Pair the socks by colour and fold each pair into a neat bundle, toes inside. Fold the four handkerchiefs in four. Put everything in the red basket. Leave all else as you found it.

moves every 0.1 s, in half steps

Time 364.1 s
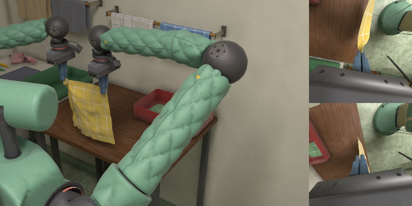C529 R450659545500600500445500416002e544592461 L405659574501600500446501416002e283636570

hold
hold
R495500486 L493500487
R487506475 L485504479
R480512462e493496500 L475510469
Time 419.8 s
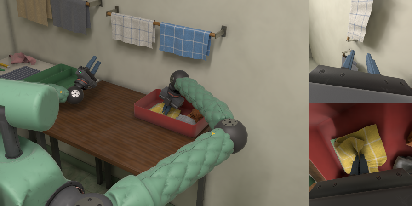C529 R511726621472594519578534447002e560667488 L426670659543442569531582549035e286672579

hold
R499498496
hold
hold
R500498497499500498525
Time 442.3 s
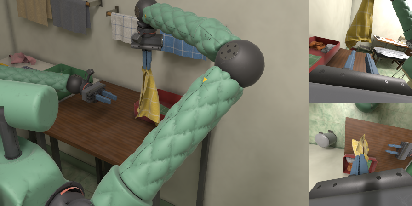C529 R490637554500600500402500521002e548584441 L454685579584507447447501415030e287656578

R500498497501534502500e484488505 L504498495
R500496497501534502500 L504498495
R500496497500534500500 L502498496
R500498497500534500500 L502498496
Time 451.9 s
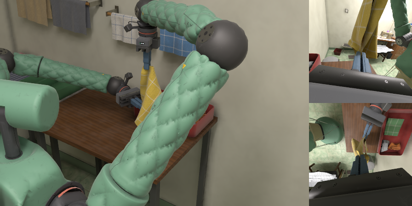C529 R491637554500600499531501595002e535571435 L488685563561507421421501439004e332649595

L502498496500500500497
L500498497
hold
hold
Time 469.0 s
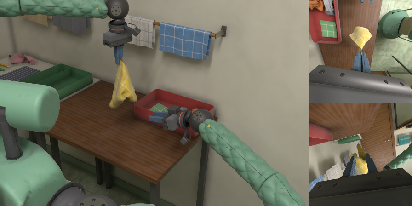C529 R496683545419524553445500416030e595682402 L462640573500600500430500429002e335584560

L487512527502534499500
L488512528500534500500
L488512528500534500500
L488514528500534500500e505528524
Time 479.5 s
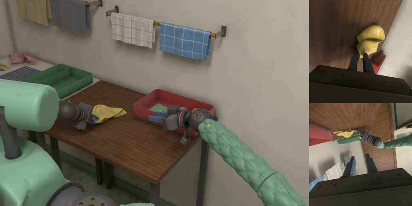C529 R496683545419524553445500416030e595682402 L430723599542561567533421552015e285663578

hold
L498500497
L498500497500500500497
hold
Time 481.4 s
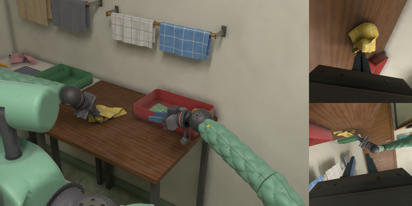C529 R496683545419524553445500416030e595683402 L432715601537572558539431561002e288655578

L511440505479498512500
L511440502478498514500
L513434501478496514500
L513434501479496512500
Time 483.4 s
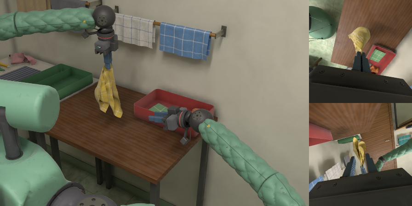C529 R496683545419524553445500416030e595682402 L450649584503600506538493592002e323613579

L520460466494494502500
L520460466496494501500
L519462464496494501500e535474494
L519464462496494501500
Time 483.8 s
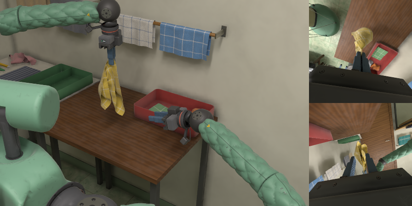C529 R496683545419524553445500416030e595682402 L455642577501600503534497594002e329608577

L519468462496494501500
L519472462496494501500
L513478471
L509486479498496501500
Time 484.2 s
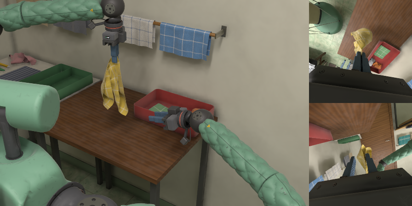C529 R496683545419524553445500416030e595682402 L459637571500600501531499595002e334604576

L503492488
hold
hold
hold
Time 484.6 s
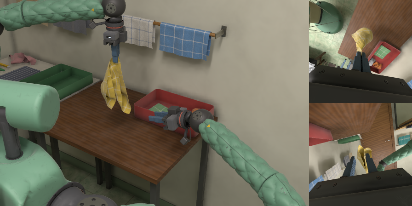C529 R496683545419524553445500416030e595682402 L459637570500600500529500596002e335603576

hold
hold
hold
hold
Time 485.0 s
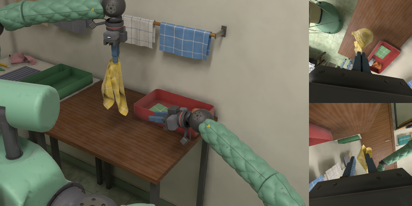C529 R496683545419524553445500416030e595682402 L459637570500600500529500596002e335603576

hold
L494496499
hold
L496498501
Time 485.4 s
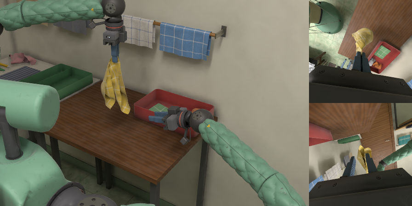C529 R496683545419524553445500416030e595682402 L459636570500600500529500596002e334603576

L496498501
hold
hold
hold
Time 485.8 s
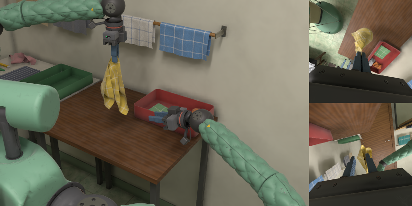C529 R496683545419524553445500416030e595682402 L459636570500600500529500596002e334603576

hold
hold
hold
R496496498 L497498500500494500500
R493496497 L497498500500486500500
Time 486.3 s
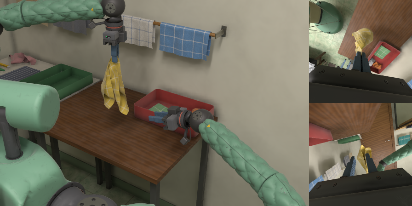C529 R496683544419524553445500416030e595682402 L459637570500600500528500596002e334603576

R489494498499500498500 L498498497500478500500e506492495
R484494499 L496496498500472500500
R483492500499500498500 L496496498500468500500
R483494500500500497500 L497498500499468498500
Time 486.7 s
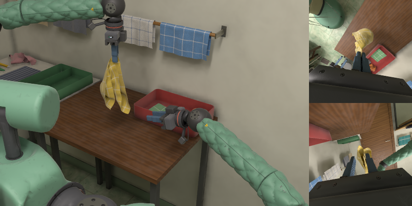C529 R494683544419525553445499416030e595681403 L459636570500600500513500599002e334601574

R482494503499500496500e500484517 L497498500500468500500
R481494501 L497498500502468499500
R480492502499500498500 L499496498502466499500
R480494502499500498500 L497500500500468500500e509494491
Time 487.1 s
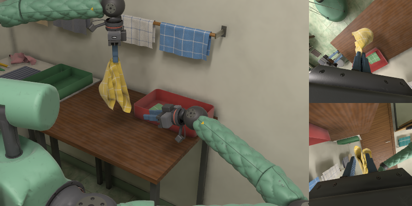C529 R491682545419527553445500416030e595677406 L459637570500600501486499599002e333598572

R478492504 L497498500500468500500
R478492504499500498500 L496496498500468500500
R475490503499500498500 L496496498500468500500
R475490503498500497500 L497496500500468500500
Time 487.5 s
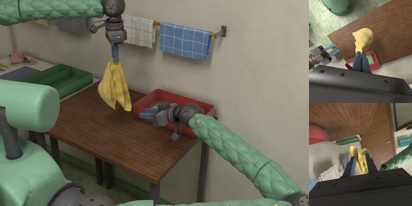C529 R486681546420528553445500416030e594675409 L459637570500600500464500593002e333595570

R475490506 L497498500499468498500
R474490509499500498500 L497498500499468498500e507488493
R471492508499500498500 L497498500500468500500
R473488507 L498496497502468499500
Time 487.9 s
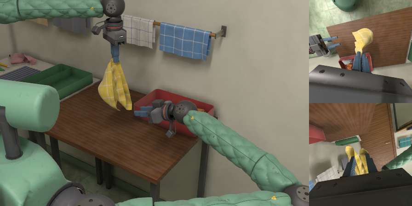C529 R481679547420530552445500416030e594671414 L459637570500600500444500583002e333592567

R476490505499500498500 L498496497502474499500
R482492506e495484524 L497496500500482500500
R490494503e498492514 L497498500500490500500
Re499500508 L497498500500496500500
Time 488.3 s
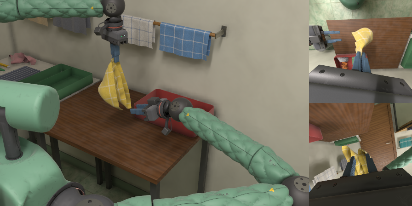C529 R478678549420531552445500416030e593667417 L459636570500600500432500574002e332591566

hold
hold
hold
hold
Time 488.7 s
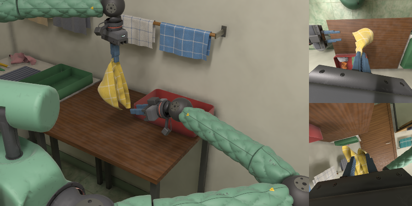C529 R478678549420530552445499416030e593667417 L459636570500600500432500573002e332591566

hold
hold
hold
hold
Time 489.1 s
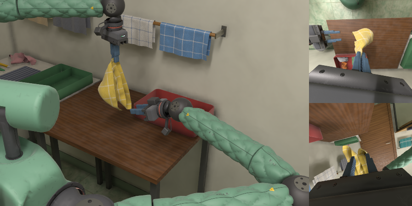C529 R478678549420530552445500416030e593667417 L459636570500600500432500573002e332591566

hold
hold
hold
hold
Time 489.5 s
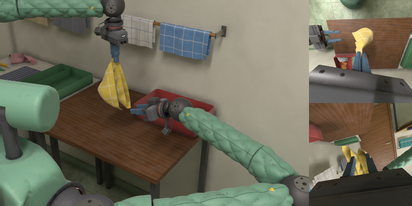C529 R478678549420530552445500416030e593667417 L459636570500600500432500573002e332591566

hold
hold
hold
hold
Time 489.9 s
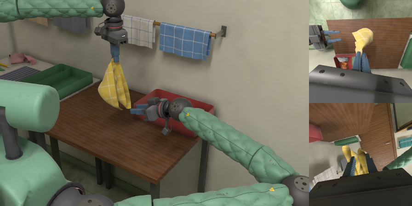C529 R478678549420530552445500416030e593667417 L459636570500600500432500573002e332591566

hold
hold
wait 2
R493498500506498495497
R488498501511496492500
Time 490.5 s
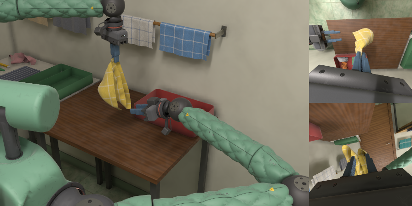C529 R478678549420531552446502416029e593667417 L459636570500600500432500573002e332591566

R484500502518494487500
R481500504523492484500
R479502505525490484500
R477502506525490484500
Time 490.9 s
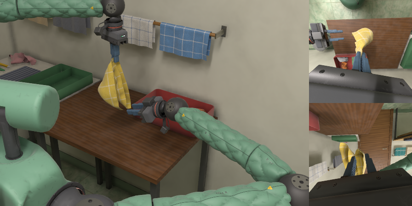C529 R474679550420531552453522415027e593669420 L459636570500600500432500573002e332591566

R480502507525490484500 L499498498
R477500506527490483500
R477504506526490481500
R479502508524490482500
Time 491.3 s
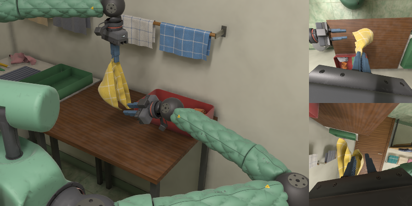C529 R470680552421531552463543418027e592671425 L459636570500600500432500573002e332591566

R477502509525490484500
R477504509525490484500
R478504511516494488500
R479504512508498494500
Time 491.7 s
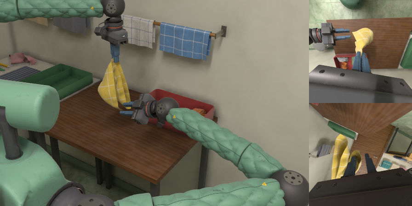C529 R466681554420531552472557423027e591673430 L459636570500600500432500573002e332591566

R477504512
R477506512
R477504512500500500500
R477504512e491504531
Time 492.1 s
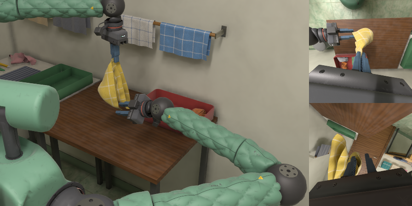C529 R462682557420531552472558424027e590672435 L459636570500600500432500573002e332591566

R480504510e493500525
R486502508e496502518
R492500503e497508512
hold
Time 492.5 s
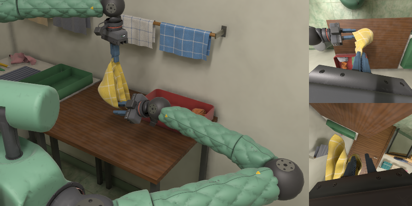C529 R459683559420531552472558424027e589670438 L459636570500600500432500573002e332591566

hold
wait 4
R499498496
hold
hold
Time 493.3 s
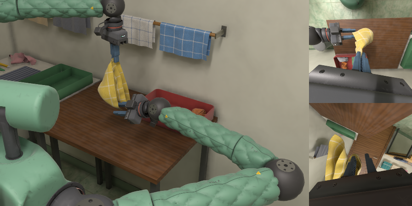C529 R459684558420531552472558423027e589670438 L459636570500600500432500573002e332591566

hold
hold
R499496498500500500493
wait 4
R497498500500500500493
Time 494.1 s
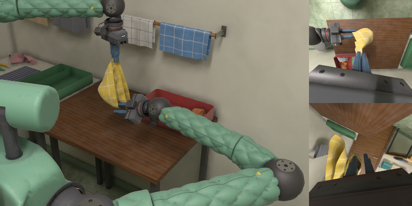C529 R459683558420531552472558423020e589670438 L459636570500600500432500573002e332591566

hold
R498498497500500500495
hold
R498498497502500499497
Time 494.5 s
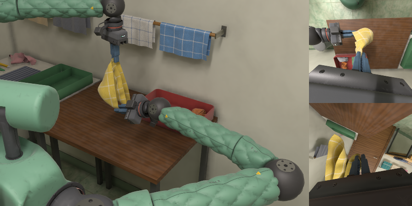C529 R459684558420531552472558423006e589670438 L459636570500600500432500573002e332591566

hold
R499498498500500500500
hold
R499496498500500500497
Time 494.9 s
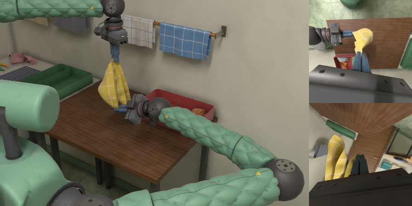C529 R459684558420531552473558424002e589670438 L459636570500600500432500573002e332591566

hold
hold
R499498498500500500504
hold
hold
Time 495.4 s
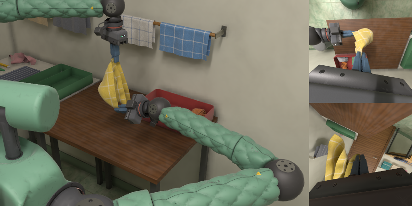C529 R459684558420531552473558424002e589670438 L459636570500600500432500573002e332591566

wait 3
R504498495499502498500 L494498499498494501500
R512498489495504496500 L493500500497486502500
R521498485491504491500 L490504503496476501500
R526496481489506491500 L488506504494470502500
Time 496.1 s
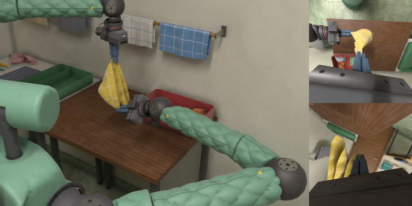C529 R462684557422535552473556422002e589667435 L458637571500600498426501567002e332591566

R529494479487508489500 L485508506492468503500e503500500
R529494479487508489500 L487508507494468505500
R529492482487506489500 L489510505495468504500
R527492483487506489500 L489512505494468502500
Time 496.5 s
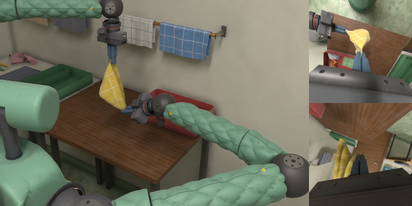C529 R468683553428545553472551419002e590658429 L455639572498600493412501548002e330590565

R525490484487508489500e498468484 L489514505492466503500
R523490484487508489500e497464485 L488514504492468503500
R523488484486508491500e498466484 L490514503492468503500
R523488484486506491500e496474491 L491514501494468502500
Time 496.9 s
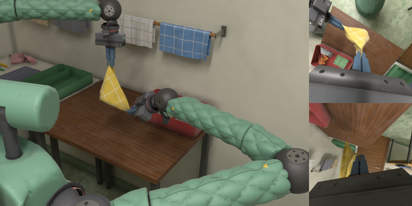C529 R473681550434554552471546416002e590650424 L453643573498599487403502526002e328591564

R521486485487506489500 L494514502495466504500
R518486487487508489500 L496516501492468503500
R516484488487508489500 L496516498487470499500
R516484491486508488500 L498518497482474496500
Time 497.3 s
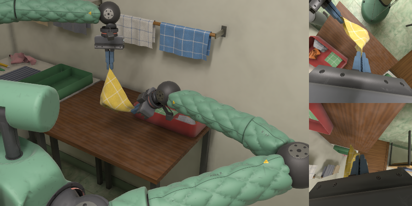C529 R478679547441563550470540413002e588643422 L453647574500598481400501503002e327591565

R517478490485508489500 L498520497481474494500e495522516
R517474490485508489500 L499522498478474494500e493524517
R517470490485508489500 L500522497477476492500
R517466490485508486500 L502524496477476492500
